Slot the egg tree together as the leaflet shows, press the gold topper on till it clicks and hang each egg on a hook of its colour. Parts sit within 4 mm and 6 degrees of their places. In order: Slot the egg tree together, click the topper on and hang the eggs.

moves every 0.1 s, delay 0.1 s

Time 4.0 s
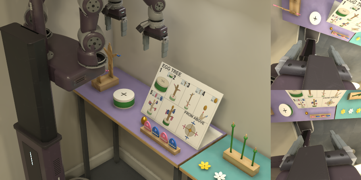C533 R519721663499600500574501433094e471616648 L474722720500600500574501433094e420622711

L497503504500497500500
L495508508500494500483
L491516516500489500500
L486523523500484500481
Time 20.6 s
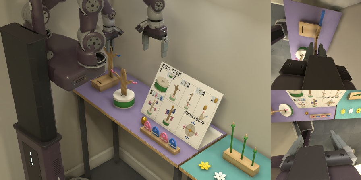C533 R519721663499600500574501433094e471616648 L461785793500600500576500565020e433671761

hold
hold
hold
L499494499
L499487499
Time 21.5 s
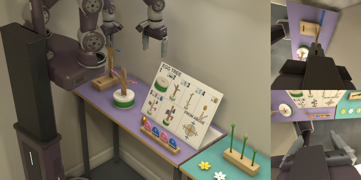C533 R519721663499600500574501433094e471616648 L461776792500600500576500565010e432665760

L499472497500501500500
L502471494500504500500
L506469484499512500500
L511467473499519500500
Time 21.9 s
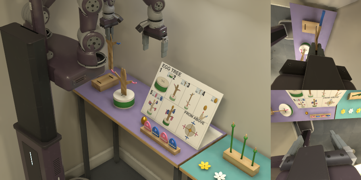C533 R519721663499600500574501433094e471616648 L461763791500600500579500561010e430655756

L513465466500524500500
L513464463501528501500
L513464462501530501500
L513465462501531501500
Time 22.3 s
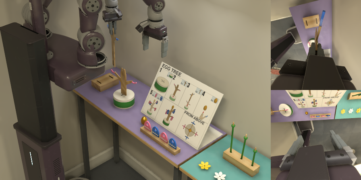C533 R519721663499600500574501433094e471616648 L467749776500600502596500528010e429643745

L512465462501531500500
L512465461501532500500
L512465461501532500500
L512465462502532500500
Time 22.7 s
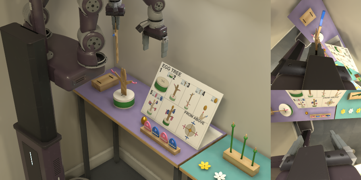C533 R519721663499600500574501433094e471616648 L473734760501600504598500481010e427633732

L512466462502532499500
L512468462500531499500
L511476466498526501500
L509487471496519503500
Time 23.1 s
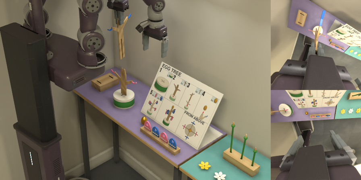C533 R519721663499600500574501433094e471616648 L479720744504600505580500440010e422625721

L506499480496511503500
L503506489497505503500
L500505496498502502500
L498502499499501500500
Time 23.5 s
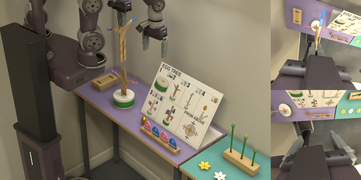C533 R519721663499600500574501433094e471616648 L482720737500600500570501429010e424626719

hold
hold
hold
L499499500
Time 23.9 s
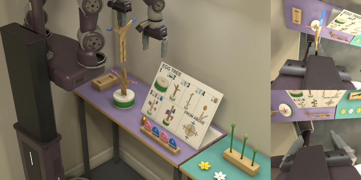C533 R519721663499600500574501433094e471616648 L481720737500600500570500429010e425626719

hold
hold
hold
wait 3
L498498500
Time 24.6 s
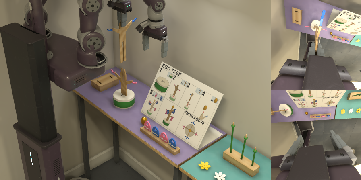C533 R519721663499600500574501433094e471616648 L482720737500600500570500429010e425627719

hold
hold
hold
L498505500
L498512501
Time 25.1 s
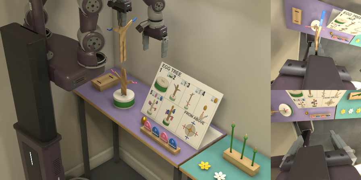C533 R519721663499600500574501433094e471616648 L482720737500600500570500429010e425626719

L498519501
L498522501
L498520501
L498517500
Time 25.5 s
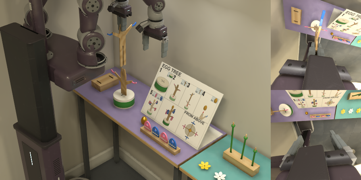C533 R519721663499600500574501433094e471616648 L481728737500600500570500429010e428629720

L498517499
L498521499
L498527500
Re500501500 L499531501e517513506
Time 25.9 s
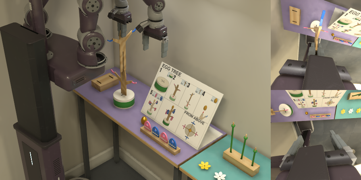C533 R519721663499600500574501433094e471616648 L481736737500600500570500429010e432633721

L499529500
L498525500
L498523500
L498522500
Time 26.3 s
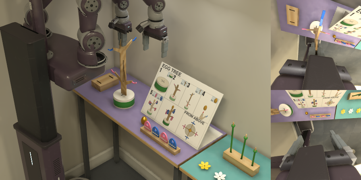C533 R519721663499600500574501433094e471616648 L481749738500600500570500429010e438639723

L498524500
L498526500500499500500
L498526500
L499525500
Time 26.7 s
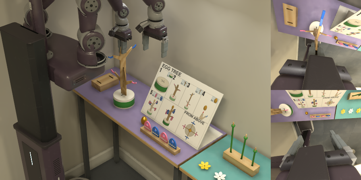C533 R519721663499600500574501433094e471616648 L481760738500600500570500429010e443646725

L498521500
L498515499
L498507499
L498501500
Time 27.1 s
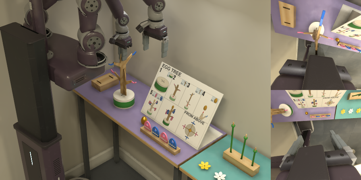C533 R519721663499600500574501433094e471616648 L481770738500600500571500429010e447653726

hold
hold
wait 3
L499498499500501500500
L500497499
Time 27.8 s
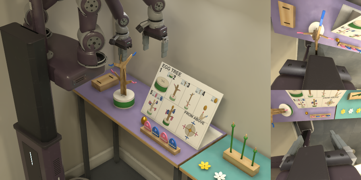C533 R519721663499600500574501433094e471616648 L481770738500600500571500429010e447653726

L500500499500501499500
L499503499
hold
L499500500
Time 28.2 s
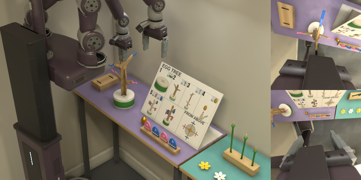C533 R519721663499600500574501433094e471616648 L482771737500600500570500428010e447653726

hold
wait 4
L498500500
L498502500
L497503501
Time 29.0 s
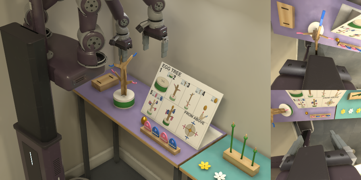C533 R519721663499600500574501433094e471616648 L482771737500600500570500428010e447654726

L498504500
L498504500
L498504500
L499505500
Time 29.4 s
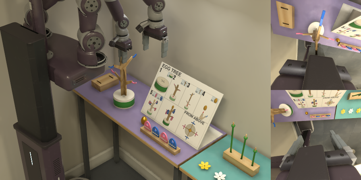C533 R519721663499600500574501433094e471616648 L481773737500600500570500428010e448655726

L499505500
L499504500
L499504500
L498504500
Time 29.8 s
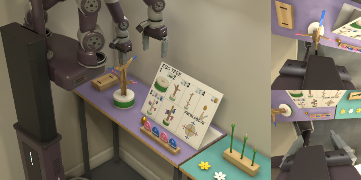C533 R519721663499600500574501433094e471616648 L481776737500600500570500428010e449657726

L498505500
L498505500
L499504500
L499504500
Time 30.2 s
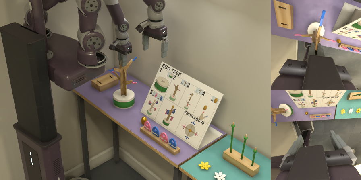C533 R519721663499600500574501433094e471616648 L481778737500600500570500428010e450659727

L499504500
L499504500
L498504500
L498503500
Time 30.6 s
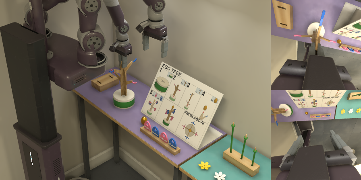C533 R519721663499600500574501433094e471616648 L481780737500600500570500428010e450661727

hold
hold
L499499500
hold
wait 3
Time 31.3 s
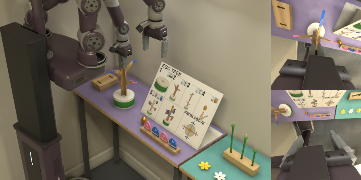C533 R519721663499600500574501433094e471616648 L481781737500600500570500428010e451662727

L498499500500500500520
hold
L499499500
hold
hold
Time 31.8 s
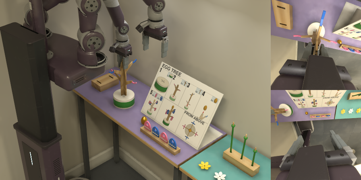C533 R519721663499600500574501433094e471616648 L481781737500600500570500428030e451662727

hold
hold
R498505501500499500497 L498493500
R497513503500498500500 L498485500
R495524507500496499490 L498474500
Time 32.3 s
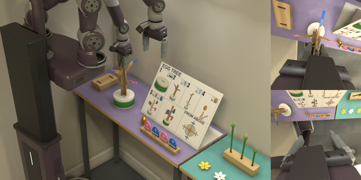C533 R519723663499600500575501434091e471616648 L481779737500600500570500428030e450661727

R494535509500495499480 L497466500500501500515
R493544511500494500500 L489465502500504500500
R493548512501493500491 L478471505500506500527
R492550513501492499500 L464479509501509500500
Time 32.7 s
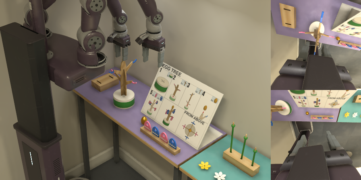C533 R517739667498600499580501440062e481621653 L478766738501600500567499426057e445650726

R492550513501492499495 L452487512501512500500
R492550513500492499500 L447494513500513500500
R492550513500493499500 L446498513500513501500
R493551513501493499500 L445500513501514501500
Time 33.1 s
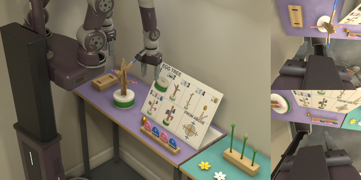C533 R514761673499600499586501450057e496635663 L459761743502600500553499415058e434640729

R493550513501492498500 L446502513501514501503
R493550513501492498500e512548520 L446503513500515501500e489498510
R493550512501493499500 L446503512500516501500
R493548511501493499500 L447503512500517501500
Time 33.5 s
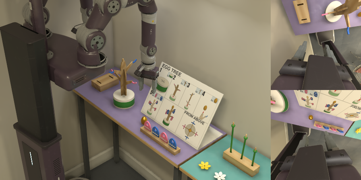C533 R512784678499600500591501459057e505654673 L437762748501600501533500406061e425636737

R493545511500493499500 L450503512500517501500
R494546512500493499500 L453503511499516501500
R493548512501493499500 L456501511500515501500e466501513
R493547511501493499500 L465500508500512502500
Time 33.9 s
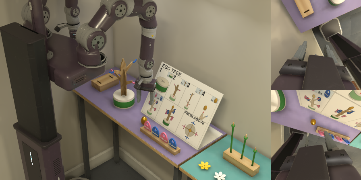C533 R509805684499600499595500469057e508675681 L416764753502600500509500400061e414637747

R494543510501493499500 L477499506500509502500
R496532508501495499500e491533504 L488499502501505501500e492500501
R498521505501497499500 L496500500e500500504
R499510502 L499500499e503501504
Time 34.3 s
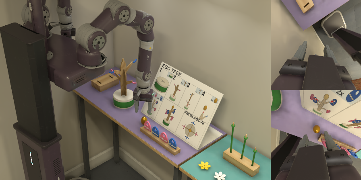C533 R507821688500600500597500477057e506693686 L408764755500600500498500400061e405637750

Le503501502
hold
hold
hold
